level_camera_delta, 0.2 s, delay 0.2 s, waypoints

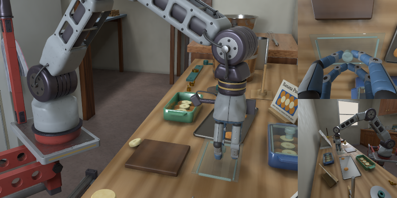R 180 381 683, 1 100 -1, 32 0 95, 14, tips 18 -15 145, 18 15 146, -18 6 143, -18 -5 143. Base. Camera 422, 0 34 94, 100 1 0

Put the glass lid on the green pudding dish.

R495451537500500500486t500511495i500483493m500492496r500509495 B500500500
